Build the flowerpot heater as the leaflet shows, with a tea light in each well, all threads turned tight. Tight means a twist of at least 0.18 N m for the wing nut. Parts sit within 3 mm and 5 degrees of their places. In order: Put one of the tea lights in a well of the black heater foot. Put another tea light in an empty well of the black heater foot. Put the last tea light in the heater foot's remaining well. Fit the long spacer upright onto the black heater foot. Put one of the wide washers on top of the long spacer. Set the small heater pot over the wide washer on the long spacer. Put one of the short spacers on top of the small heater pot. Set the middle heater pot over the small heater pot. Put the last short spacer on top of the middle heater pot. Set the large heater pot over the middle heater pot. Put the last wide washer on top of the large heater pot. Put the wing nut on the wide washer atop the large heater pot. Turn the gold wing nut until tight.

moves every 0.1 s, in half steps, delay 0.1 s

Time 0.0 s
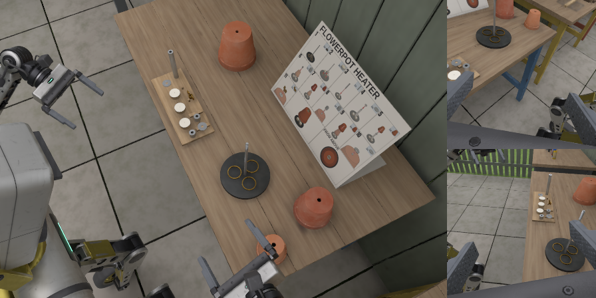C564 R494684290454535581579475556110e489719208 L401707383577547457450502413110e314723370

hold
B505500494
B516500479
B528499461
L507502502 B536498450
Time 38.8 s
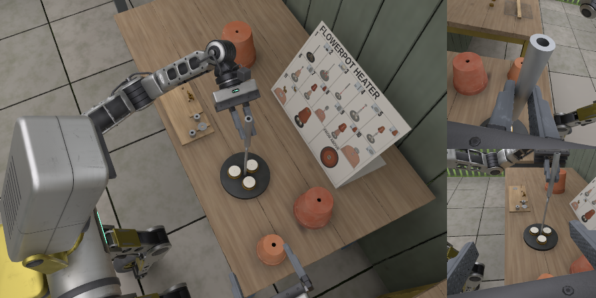C564 R511684279469535588588475541110e492719200 L509700357530549418406500465017e432712399

hold
hold
L500524500
L500548500
L500560500
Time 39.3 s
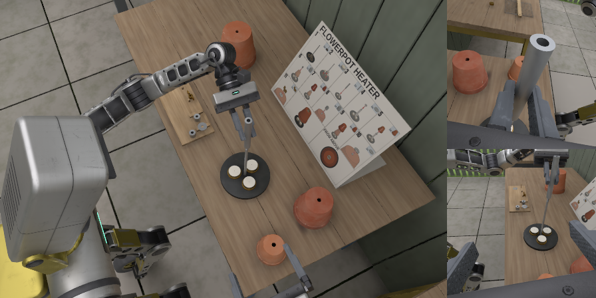C564 R511684279469535588588475541110e492719200 L509703356530549418406501466017e431713399

L500564500
L501582502
L503572501
L500566500
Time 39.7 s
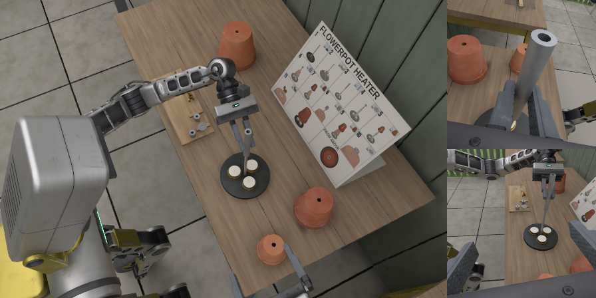C564 R511685280469535588588475541110e492719200 L509718356530548418406500466017e427720399

L500566500
L500566500
L500566500e490528485
L500566500
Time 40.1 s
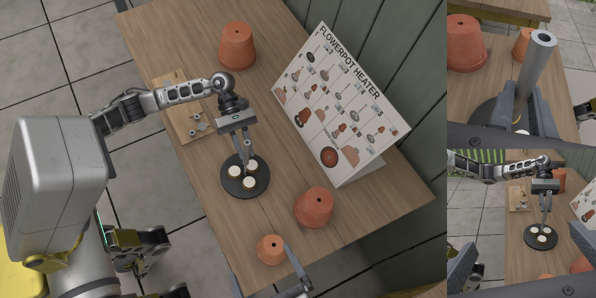C564 R511684279469535588588475541110e492719200 L509733356530548418406500465017e424726397

L500566500
L500564500
L500558500
L500542500
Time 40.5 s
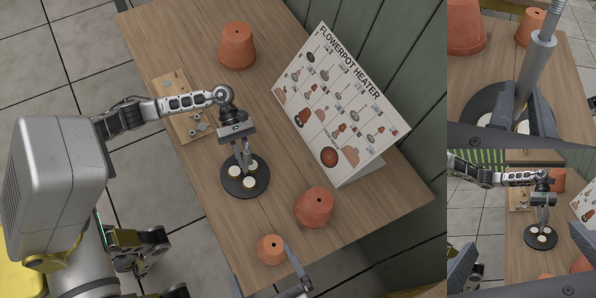C564 R511684279469535588588475541110e492719200 L509747356530548418406500466017e422731394

L500526500
L500512500
L500504500500500500511
hold
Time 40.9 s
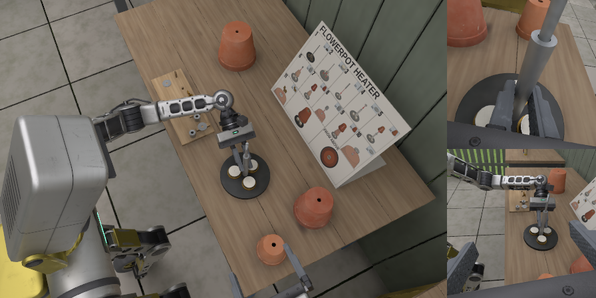C564 R511684279469535588588475541110e492719200 L509752356530548418406500466017e421733393

hold
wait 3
L494482519
L484466542501500502503
L464466563503496503500
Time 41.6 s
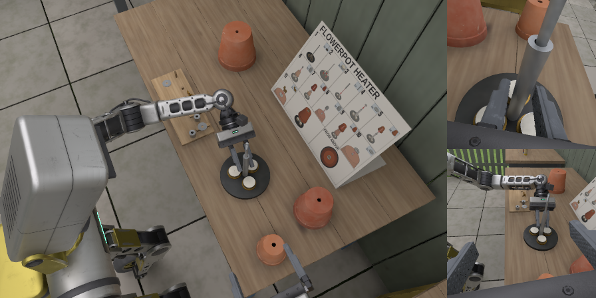C564 R511684279469535588588475541110e492719200 L509751358530548418406500466028e421732393

L444478572508494504505
L426492571513490506500
L413506563519486510504
L413512565521484511500
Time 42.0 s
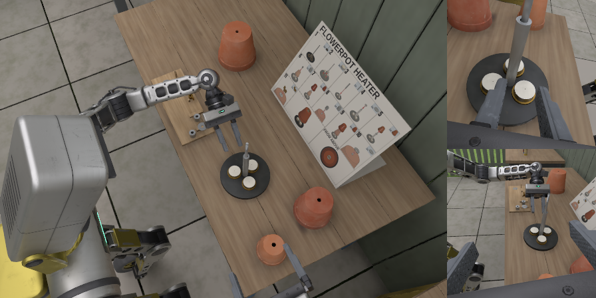C564 R511684279469535588588475541110e492719200 L497746373533554423408500461035e410728401

L418512571519484512500
L425512579520484514500
L430512586521484516500e436462518
L436510590519484516500
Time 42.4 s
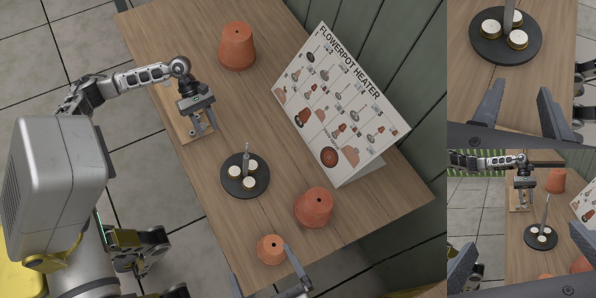C564 R511684279469535588588475541110e492719200 L479748389536569437414499449039e389720408

L439512593519484516500
L440510597519484516500
L440510597519484516500
L440510595519484516500
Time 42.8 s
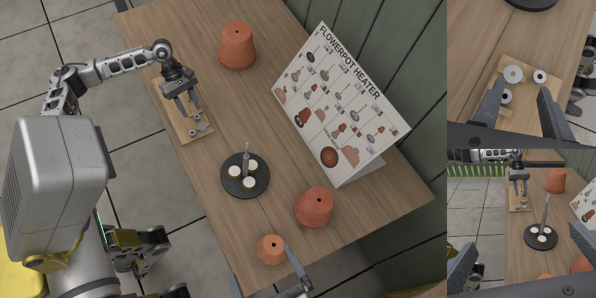C564 R511684279469535588588475541110e492719200 L465750409534581453421497438039e379712411

L440510595519484516500
L440510597519482516500
L442510595519484516500
L445510587518486514500
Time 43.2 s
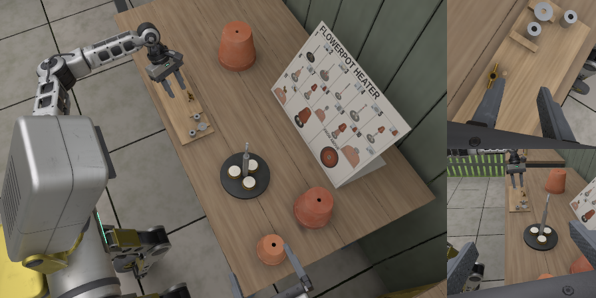C564 R511684279469535588588475541110e492719200 L452752431529591469430498428039e374704412

L453508573515486511500
L470504550512490508500
L484502525507496506500
L495500508
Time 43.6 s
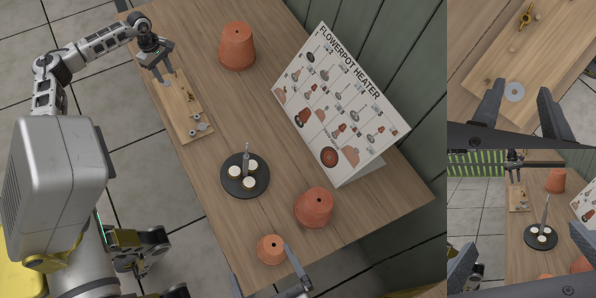C564 R511684279469535588588475541110e492719200 L442754447523596482438500422039e372701412

L499500503
hold
hold
L503522497
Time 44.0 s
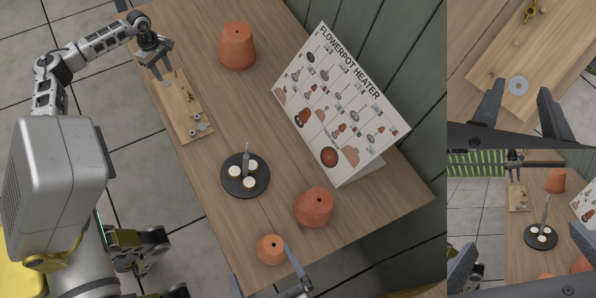C564 R511684279469535588588475541110e492719200 L441754448521596483438500422039e373701412

L507540495
L506540498
L502528499
L500524500
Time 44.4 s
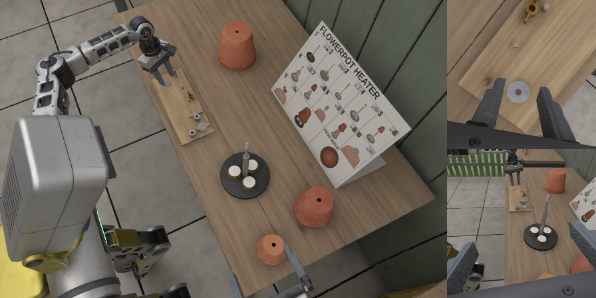C564 R511684280469535588588475541110e492719200 L442760448521596483438500422039e374704412

L500524500
L500524500
L500520500
L500512500
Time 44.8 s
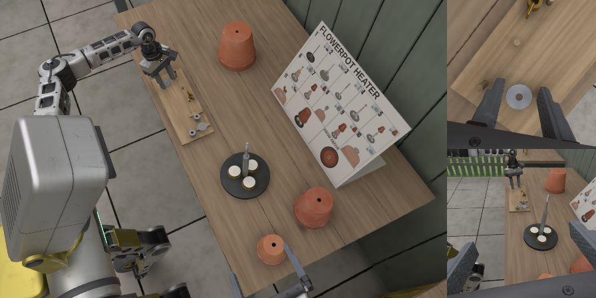C564 R511684279469535588588475541110e492719200 L442766448521596483438500422039e374706412

hold
hold
L500504500500500500485
L500500500
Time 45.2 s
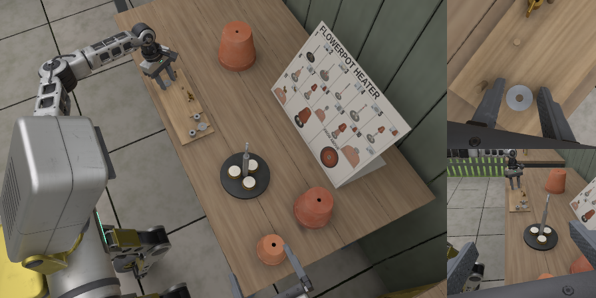C564 R511684279469535588588475541110e492719200 L442766448522596483438500422040e374706412

hold
hold
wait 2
L500476500500500500492
L503452497
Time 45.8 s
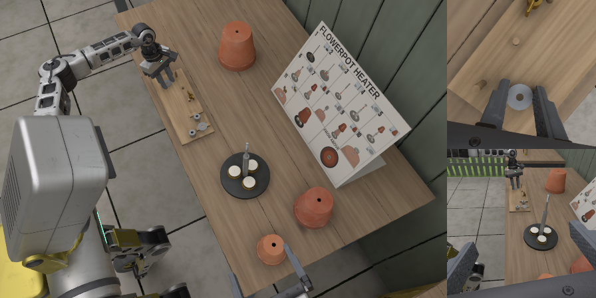C564 R511684279469535588588475541110e492719200 L442766448522596483438500422029e374706412

L511438485500498500490
L521440471
L536440454500496500500
L546440440500494500500
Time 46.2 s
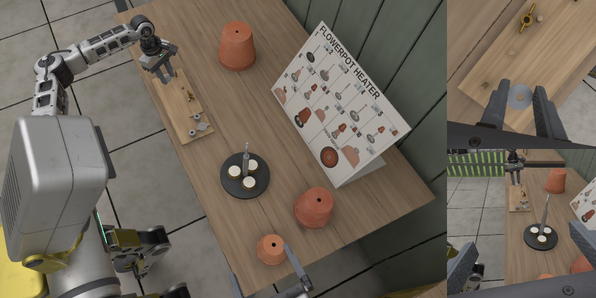C564 R511684279469535588588475541110e492719200 L444755444522596483439500421029e373702412

L551442432500494500500
L552442429499494498500
L551442432499494498500
L551444432498496501500
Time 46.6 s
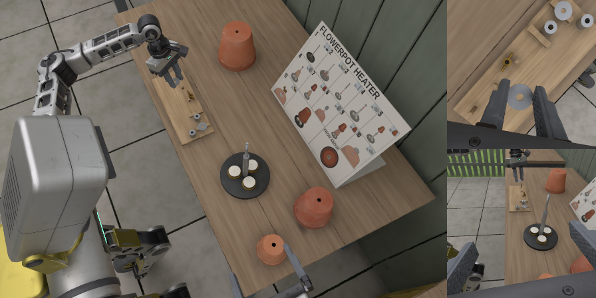C564 R511684279469535588588475541110e492719200 L455741430523596485443501418029e376702413

L551444432498496501500
L551444432500494500500
L551442432500494500500e563494504
L551442432499494498500e560474505
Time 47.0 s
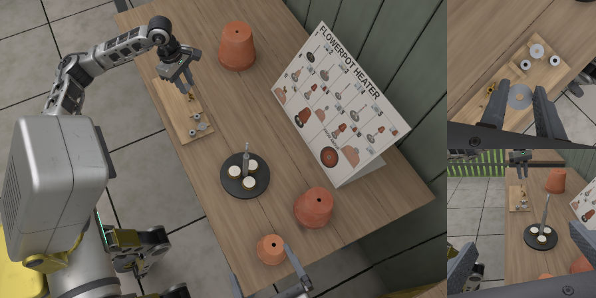C564 R511684280469535588588475541110e492719200 L466729415523596486446500416029e389706414

L551442432499494498500e557464504
L551444432498494501500e558458502
L553446431498494501500e563452498
L555450430499494498500e566448492
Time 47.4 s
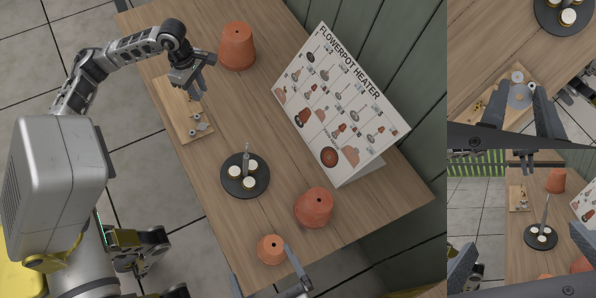C564 R511684279469535588588475541110e492719200 L478716399524596486450500414029e402698415

L555456426499494498500e565460486
L557466423500494500500e571462480
L560482422500494500500e572472475
L560498422499494498500e572488469
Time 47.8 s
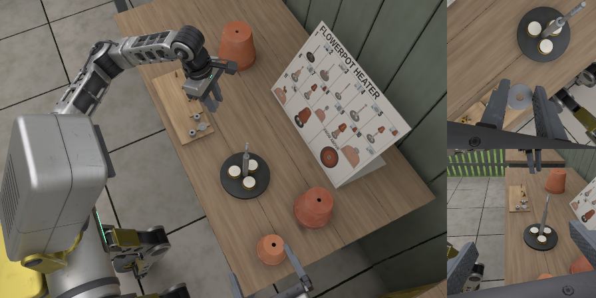C564 R511684279469535588588475541110e491719200 L490706383524596488454500411029e417688411

L558512422499494498500e568498466
L554522428499494498500e560502467
L542522446500494500500
L525514465
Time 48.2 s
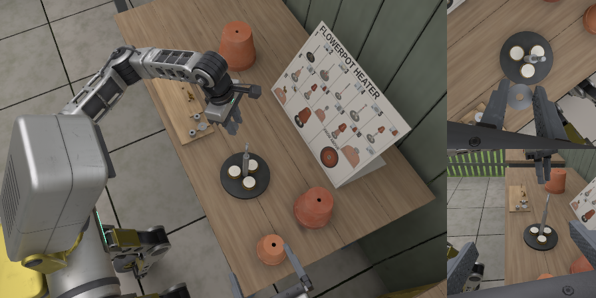C564 R511684279469535588588475541110e491719200 L503708366525596489458500409029e432687404

L511506483
hold
hold
hold
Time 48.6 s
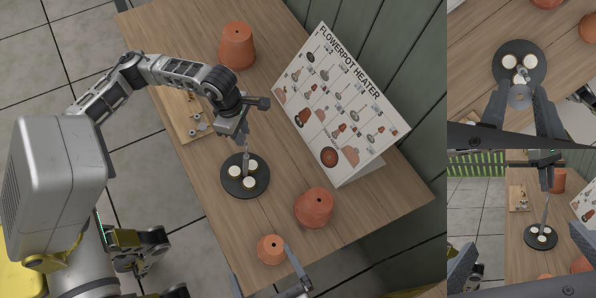C564 R511684279469535588588475541110e492719200 L506710361525596489460500409029e436687401

hold
L513500489
L526502479
L523506481
L513508489
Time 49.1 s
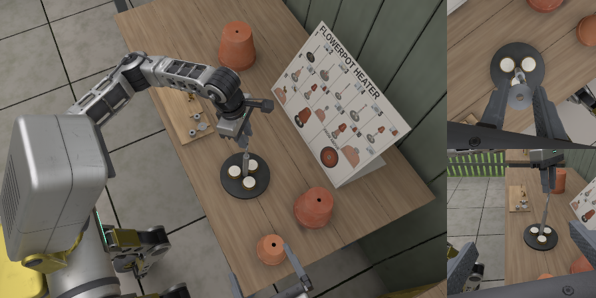C564 R511684279469535588588475541110e492719200 L509710359525596489460500409029e439687399

L505506496499500498500
hold
hold
hold
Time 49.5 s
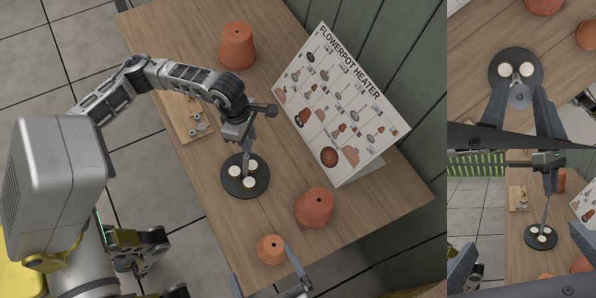C564 R511684279469535588588475541110e492719200 L511712358526596489460500409029e440687398

L500502500
L500506500
L500510500
L500510500
L500508500
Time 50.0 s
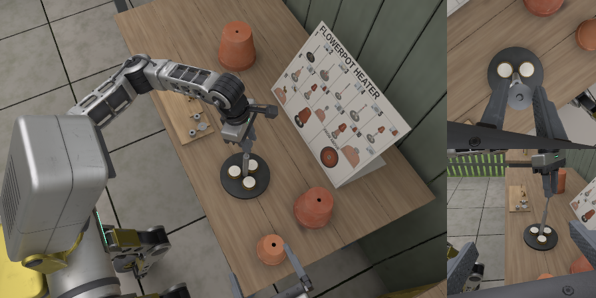C564 R511684279469535588588475541110e492719200 L511713357526596489460500409029e440688398

hold
hold
hold
L500522500
L500544500
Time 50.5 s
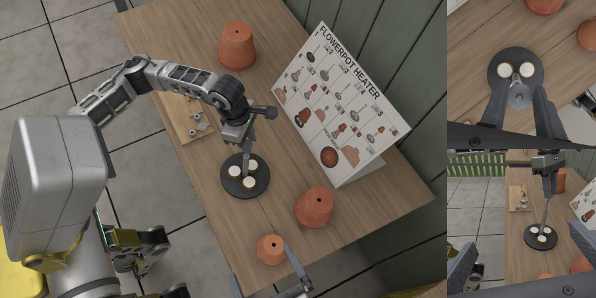C564 R511684279469535588588475541110e492719200 L511714358526596489460500409029e440689398

L500554500
L500554500
L500550500
L500542500
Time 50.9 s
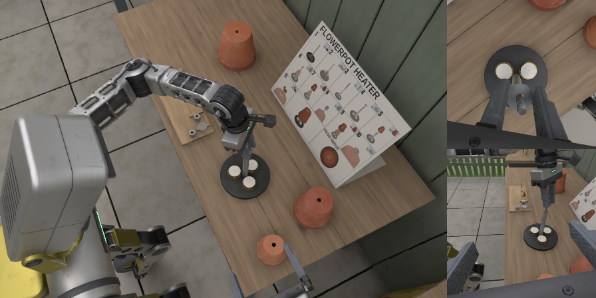C564 R511684279469535588588475541110e492719200 L511725358525596489460500409029e438694399

L500532500
L500520500
L500510500
L500504500500500500513
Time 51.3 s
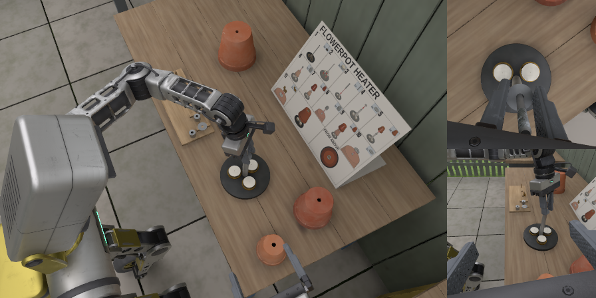C564 R511684279469535588588475541110e492719200 L511732358526596489459500409029e437698400

hold
hold
hold
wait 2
L482482509
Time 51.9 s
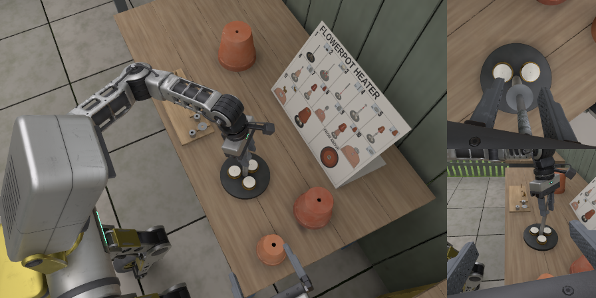C564 R511684279469535588588475541110e492719200 L511732358526596489459500409042e437698400

L462466512
L441468503499502496500
L431484481494508489500
L451504448489512483500
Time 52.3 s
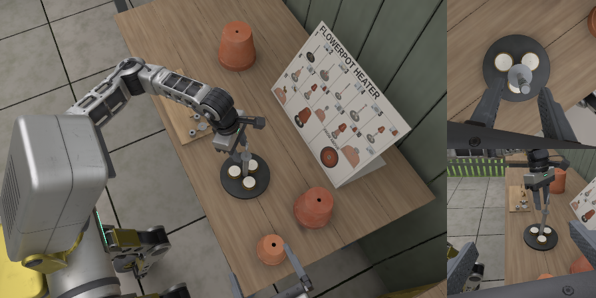C564 R511684279469535588588475541110e492719200 L503727359527596488459500409042e431696404

L479518416485516478517
L505524404485518476500
L516526406484518474513
L526526409482520475500
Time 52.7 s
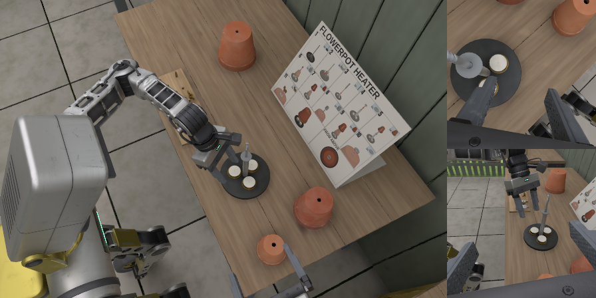C564 R511684279469535588588475541110e492719200 L497730343540588476449499414059e427703406

L531524411482520475515
L537524416480518475500
L543524420480518475500
L555522426480518475500
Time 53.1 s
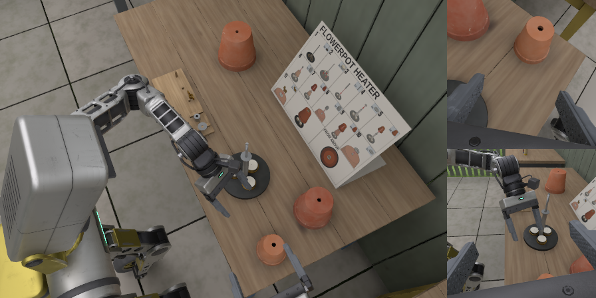C564 R511684279469535588588475541110e492719200 L504735323551575458437499423087e430713400

L565520433481516477500e528534462
L557516453485512484500
L543510473491508488500
L526506488495504493500
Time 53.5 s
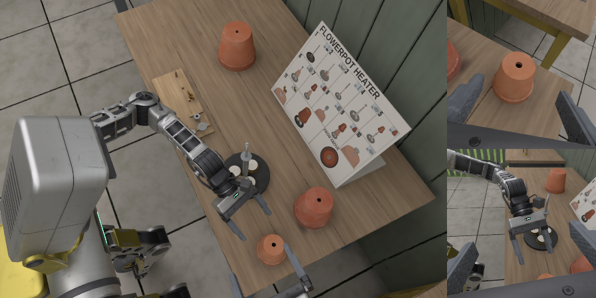C564 R511684279469535588588475541110e492719200 L516740309555560442428500431087e436720392

hold
hold
hold
L514510486
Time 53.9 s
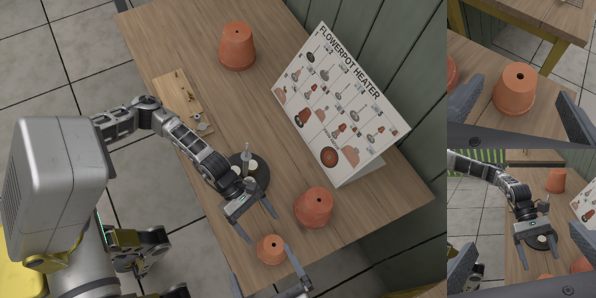C564 R511684279469535588588475541110e492719200 L519740307556557440427500432087e437721390

L529520470
L535526461
L533528464
L523530476
